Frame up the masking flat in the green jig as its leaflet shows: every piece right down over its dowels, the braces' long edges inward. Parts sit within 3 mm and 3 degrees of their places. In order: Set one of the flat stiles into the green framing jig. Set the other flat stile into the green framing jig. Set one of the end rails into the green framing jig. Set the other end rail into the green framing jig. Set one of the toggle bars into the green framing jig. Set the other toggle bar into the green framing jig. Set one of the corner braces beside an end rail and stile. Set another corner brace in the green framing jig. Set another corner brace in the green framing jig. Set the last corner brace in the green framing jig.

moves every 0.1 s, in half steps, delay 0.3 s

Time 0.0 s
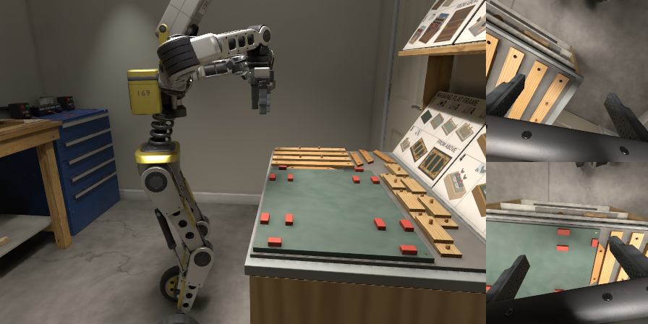C516 R513535505500600500484500599110e463495456 L523546595500600500484500599110e496500661

hold
L492500517
L482500545
L473500570
L467500583
L464500581
L469500573
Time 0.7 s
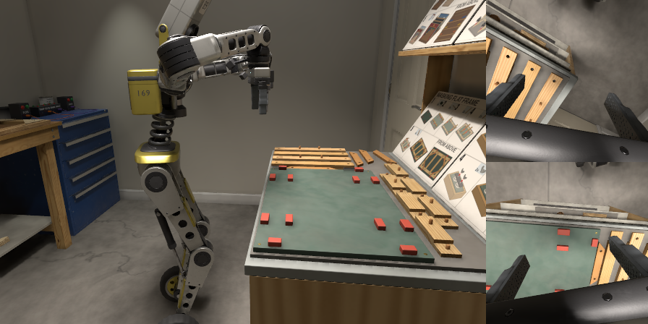C516 R513535505500600500484500599110e463495456 L519546606500600500484500599110e493500670

L480500549
L493500521
hold
hold
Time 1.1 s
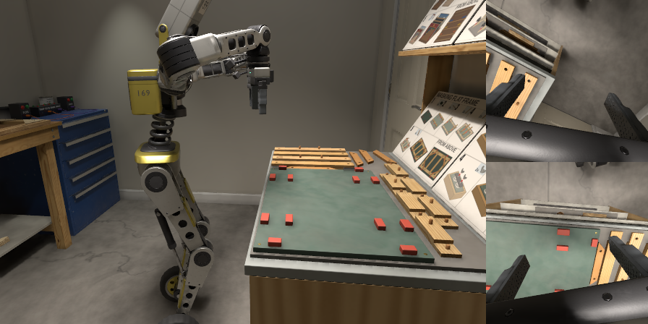C516 R513535506500600500484500599110e463495456 L513546619501600499484501599110e484502684

hold
R500506500 L500506500
R500520500e500518500 L500520500e498512500
R500536500e500536500 L500536500e498530500
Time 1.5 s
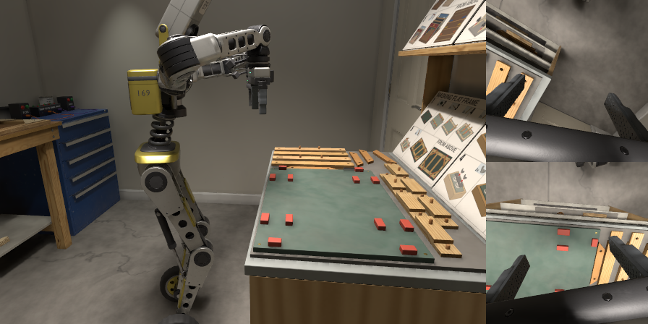C516 R513535505500600500484500599110e463495456 L513546619500600500484500599110e484502684

R500544500e500546500 L500546500e500544500
R500548500e500546500 L500548500e500546500
R500546500e500544500 L500544500e500544500
R500532500e500538500 L500532500e500538500
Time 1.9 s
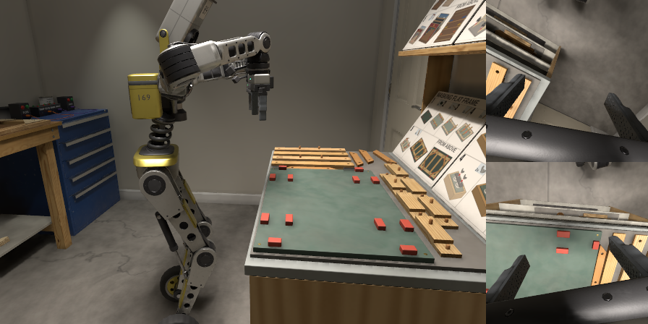C516 R513542505500600500484500599110e463501456 L513553619500600500484500599110e483508684

R500514500 L500516500
hold
hold
hold
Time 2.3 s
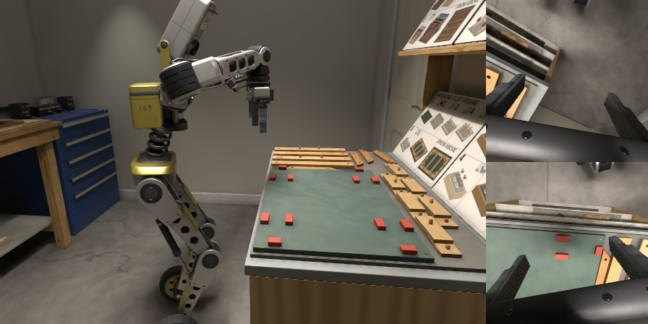C516 R513549505500600500484500599110e463509456 L513560619500600500484500599110e483516684

hold
L500500500
B500500498
B500500493
B500500486
B500500479
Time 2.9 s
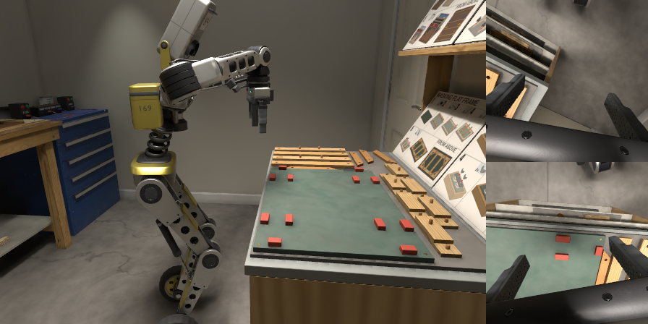C516 R513549505500600500484500599110e463509456 L513560619500600500484500599110e484516684

L500500498 B500500473
B500500468
R500500498 B500500463
B500500457
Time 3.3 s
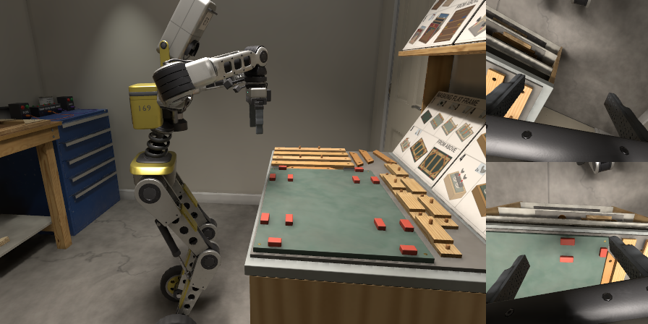C516 R509549501500600500489500599110e455509453 L515560614500600500489500599110e490516680

B500500451
B500500446
B500500442
B500500437
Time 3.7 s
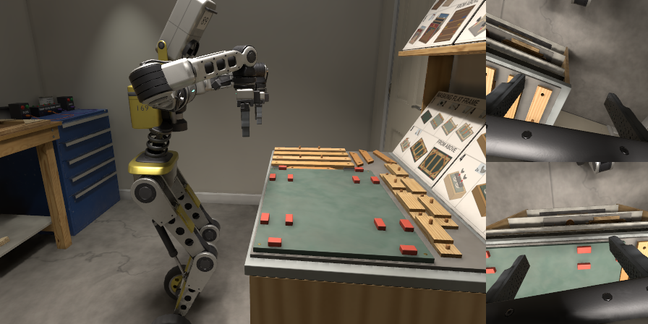C516 R499549491500600500501500600110e439509450 L519560603500600500501500600110e502516670

L499500498 B500500433
R497500499 B500500430
B500500427
B500500424
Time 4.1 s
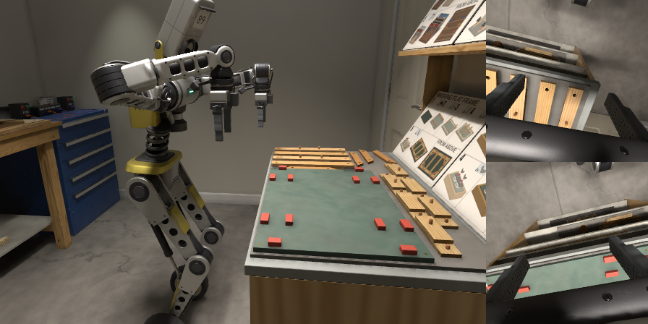C516 R482549478500600500520500598110e414509450 L521560585500600500519500598110e518516654

B500500421
B500500419
B500500418
L500500500 B500500417
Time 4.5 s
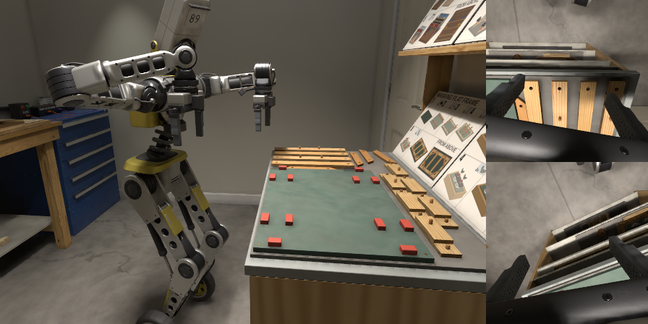C516 R457549468500600500542500591110e384510455 L520560562500600500541500591110e533516629

B500500416
B500500416
B500500417
B500500418
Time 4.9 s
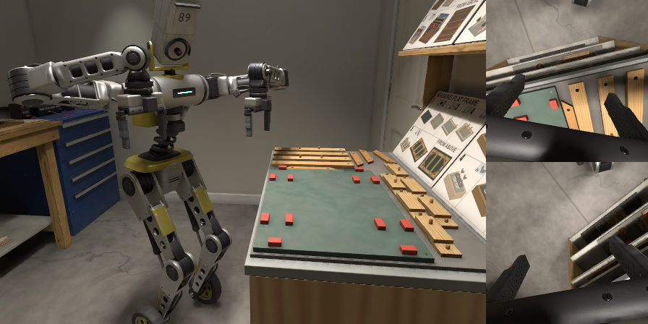C516 R428549463500600500563500577110e354510469 L512560538500600500563500578110e542516600

B500500419
B500500420
B500500423
B500500426
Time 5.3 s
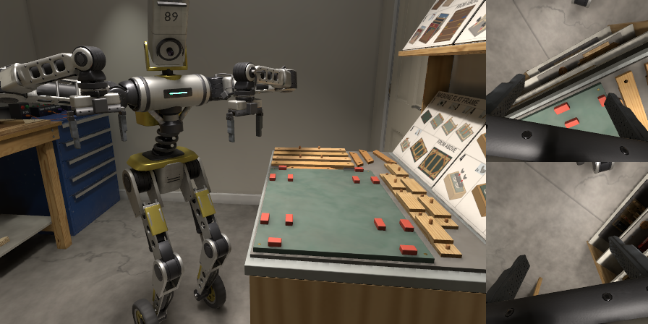C516 R398549466500600500581500559110e328510491 L499560517500600500580500559110e543516569

B500500429
B500500432
B500500436
B500500440
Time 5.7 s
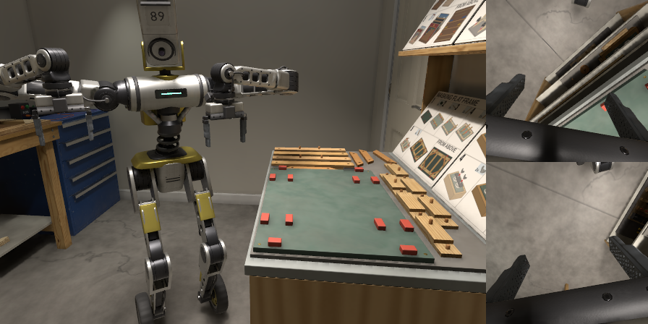C516 R372549475500600500592500538110e310510515 L483560501500600500592500539110e538516542

B500500445
B500500450
R502500500 L502500500 B500500456
B500500461
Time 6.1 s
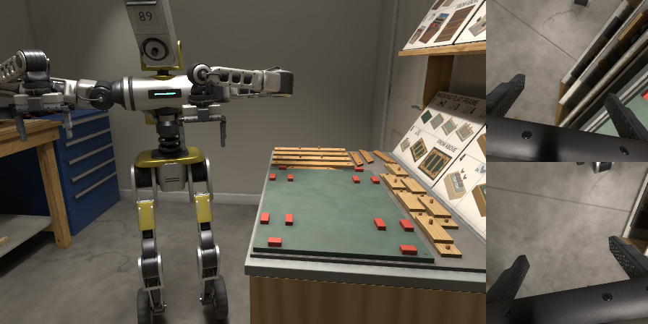C516 R353549487500600500598500520110e300510537 L466560491500600500598500520110e529516521

B500500466
B500500472
B500500478
R501500498 B500500484
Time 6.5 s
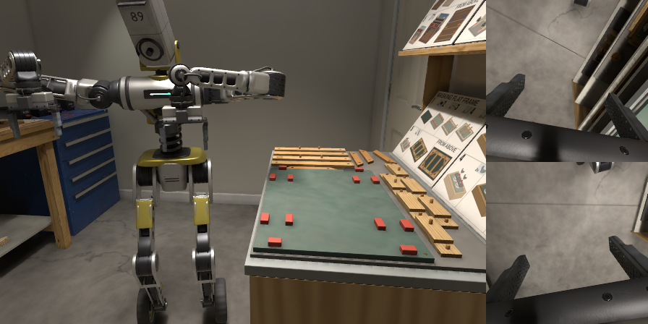C516 R342549497500600500600500507110e296509552 L455560486500600500600500507110e521516509

L502500499 B500500491
B501500498
B506500507
B515500520
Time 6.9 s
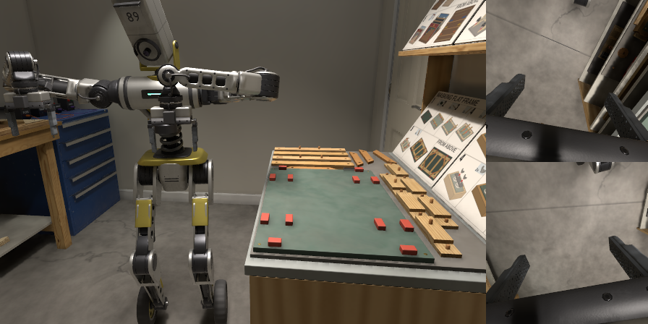C516 R337549501500600500600500501110e295509559 L449560484500600500600500501110e518516504

B525501533
R503502495 L501502498 B534501544
B542502554
B549503563
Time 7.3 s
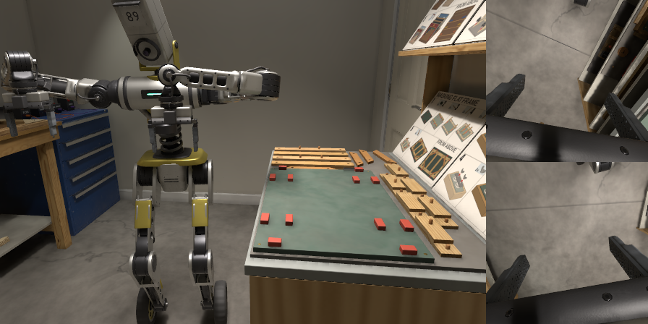C516 R340549494500600500600500505110e297509545 L453560482500600500600500505110e522516503

L502502500 B554503569
R502500498 B556504573
L502500500 B557504574
B556504573
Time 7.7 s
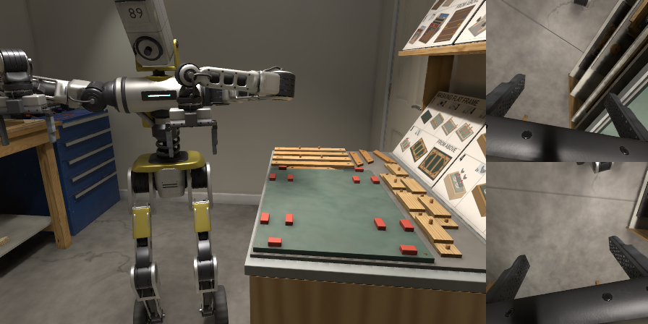C516 R358549461500600500598500522110e307508502 L471560469500600500597500522110e536516502

B553504570
B549503565
B543502557
B536502547
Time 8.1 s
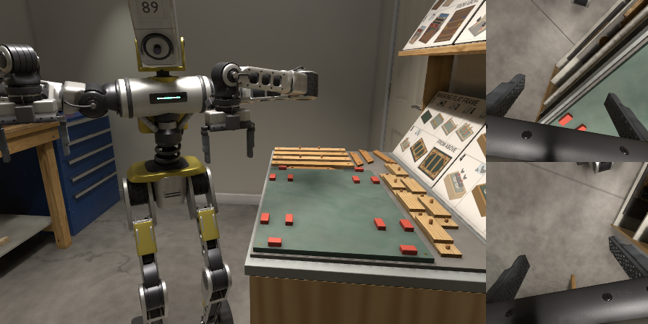C516 R389549424500600500590500543110e331508453 L498560457500600500590500544110e554516505

B527501536
L497500501 B518500523
B508500511
R495500502 L496498499
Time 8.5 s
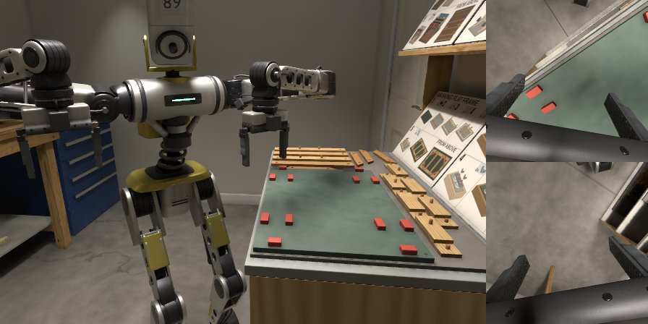C516 R417549403500600500582500557110e352508424 L519560453500600500582500558110e565516509

hold
hold
hold
hold
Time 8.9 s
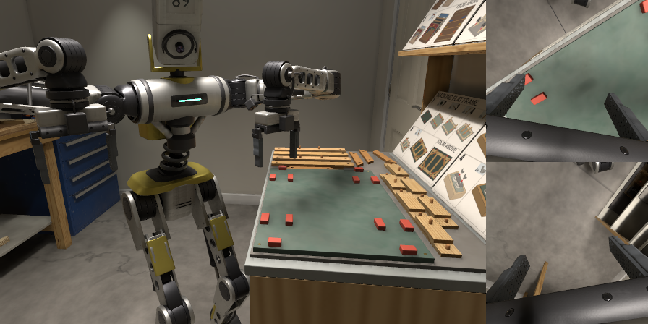C516 R422549400500600500580500560110e354509421 L522560453500600500580500560110e566516509

hold
hold
E512502
E538505
E571509
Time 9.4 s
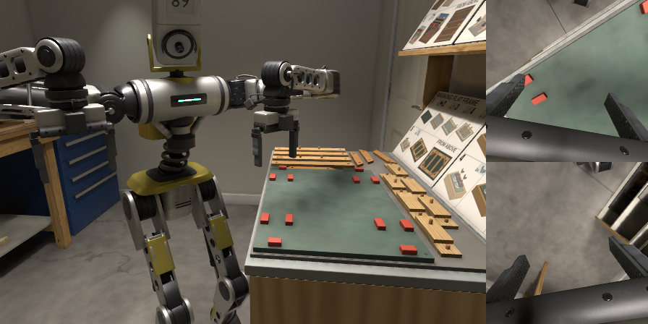C516 R422549400500600500580500560110e354509421 L522560453500600500580500560110e566516509

E603513
E626516
E637517
E634517
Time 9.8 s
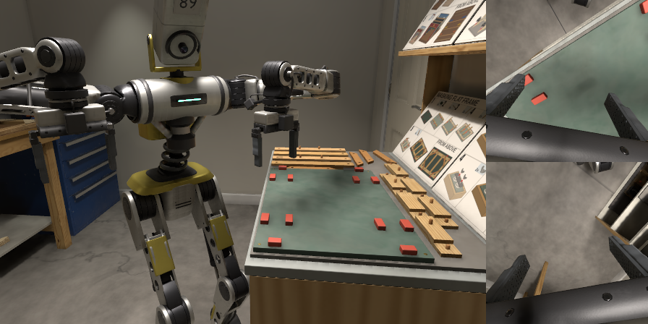C516 R422549400500600500580500560110e354509421 L522560453500600500580500560110e566516509

E618515
E589511
E553506
hold
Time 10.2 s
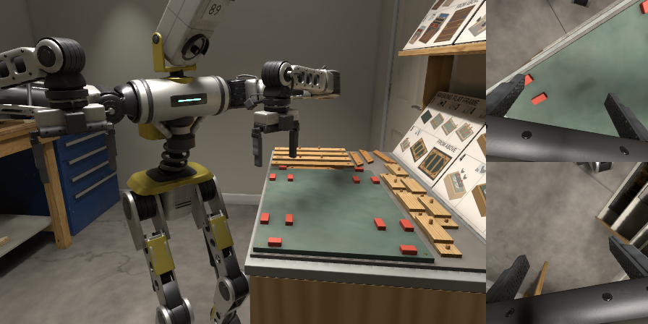C516 R422549400500600500580500560110e354509421 L522560453500600500580500560110e566516509

hold
hold
hold
hold
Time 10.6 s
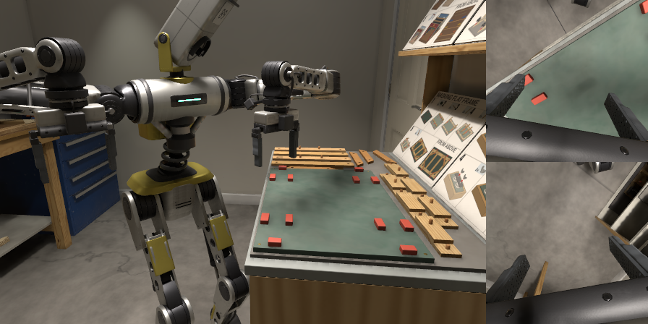C516 R422549400500600500580500560110e354509421 L522560453500600500580500560110e566516509

hold
L531504502500506500460
L566510501500512500460
L595514503500520500460
L609514502500524500473
L615514503500526500500
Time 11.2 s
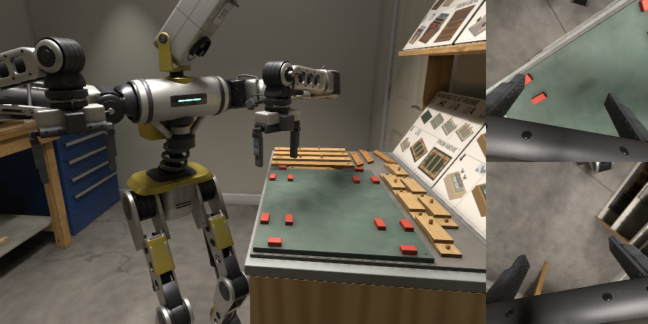C516 R422549400500600500580500560110e354509421 L527561453500600500582500558093e567517513

L615516503500530500500
L615516503500530498500
L615516503500530498500e504504520
Re500498500 L615516503500532498500e502498512
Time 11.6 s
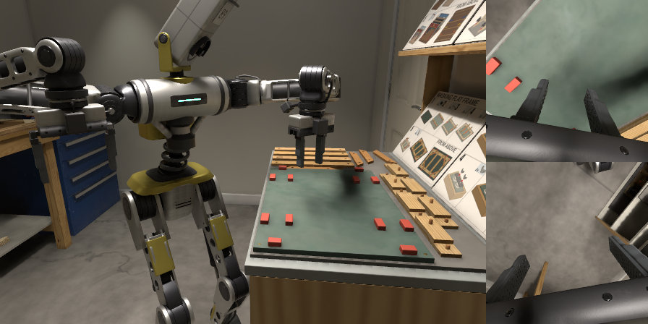C516 R422549400500600500580500560110e354509421 L551564454499600500591501542051e570520523

L615516503500532498500
L615518505500530498500
L614520509500530498500
L613524514498528498500
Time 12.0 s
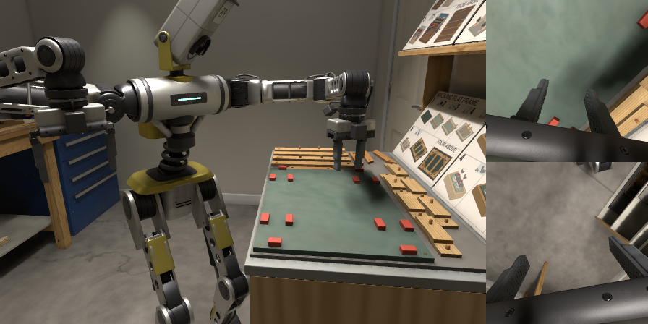C516 R422549400500600500580500560110e354509421 L576568455499600500598500519051e571521526

L609526514498526498500
L593522514500522498500
L574518511500516498500
L542510504500510498500
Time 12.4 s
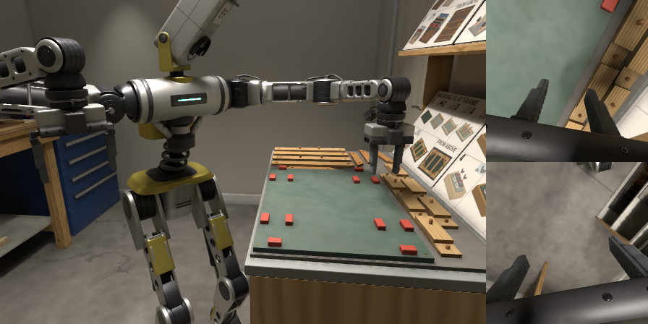C516 R422549400500600500580500560110e354509421 L601573458499600500600501498051e570523522

hold
hold
hold
L500500500
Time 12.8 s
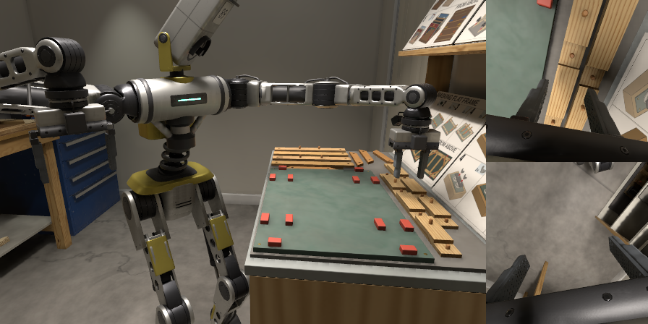C516 R422549400500600500580500560110e354509421 L614576460499600500599501488051e569524516

hold
L500510500
L498532502500502500500
L496548503500504500500
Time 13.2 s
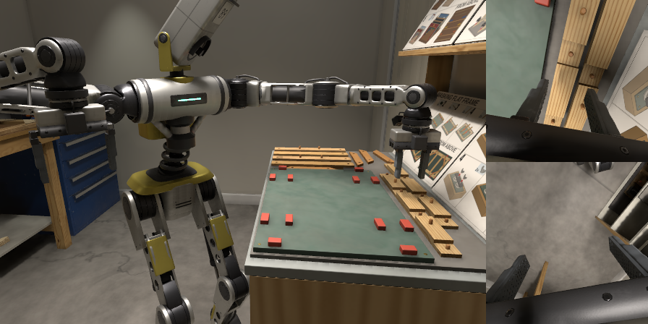C516 R422549400500600500580500560110e354509421 L614576460500600500599500487051e569524516

L496552503
L498546500e499512504
L500534500
L500518500
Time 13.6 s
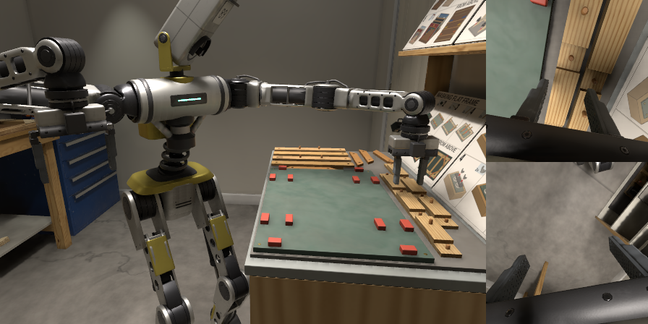C516 R422549400500600500580500560110e354509421 L613585461500600500599500486051e569528518

L498510500
L500504500
hold
hold
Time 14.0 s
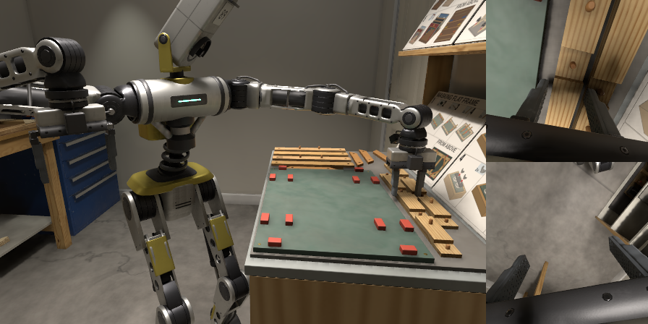C516 R422549400500600500580500560110e354509421 L613590461500600500599500486051e569529517

L500500500500500500460
L500500500500500500460
L500500500500500500463
hold
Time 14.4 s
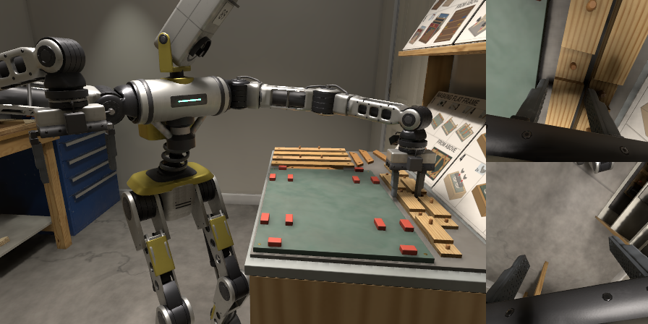C516 R422549400500600500580500560110e354509421 L613590461500600500599500486037e569529517

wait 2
L500472500
L499442506
L496428531498498500500
L494434558498494500500
L494458571
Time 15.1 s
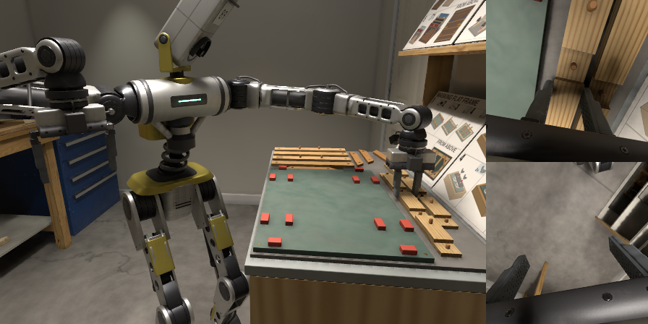C516 R422549400500600500580500560110e354509421 L613586461500600500599500486037e569527518

L493482565
L495496538
L498500513
hold
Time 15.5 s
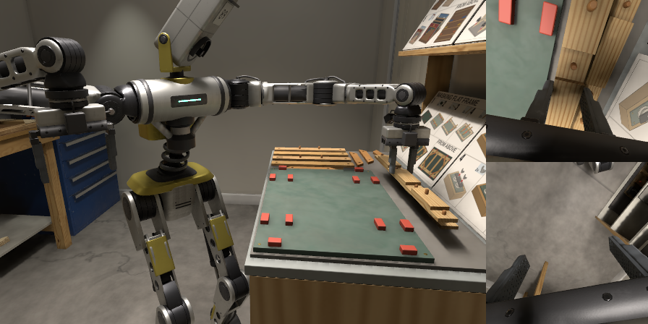C516 R422549400500600500580500560110e354509421 L612575473500600499599500488037e572524535

hold
L474504485500502500500
L448510468500506500500
L434514458
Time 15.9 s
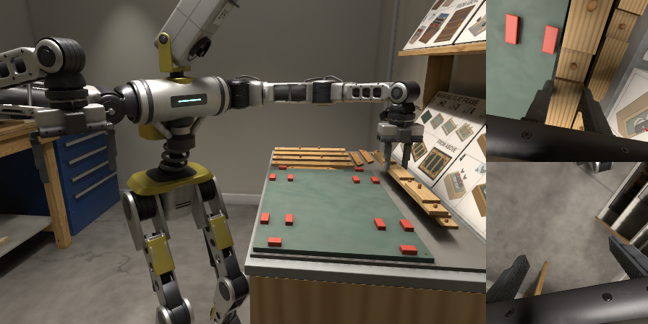C516 R422549400500600500580500560110e354509421 L612575476500600500599500488037e572524536

L432518457e500500490
L439526461
L453532469
L474528483
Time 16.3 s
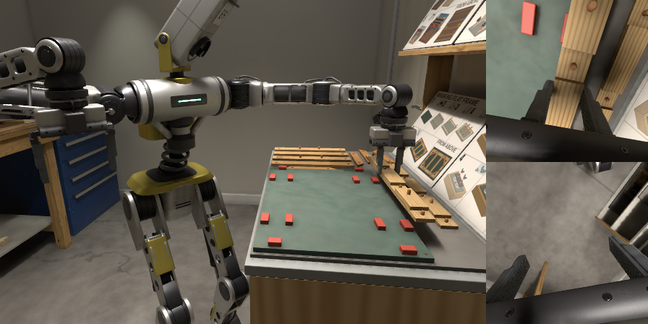C516 R422549400500600500580500560110e354509421 L601577469500600500599500486037e572525535

L493516495
L500510500
L500510500
L500510500
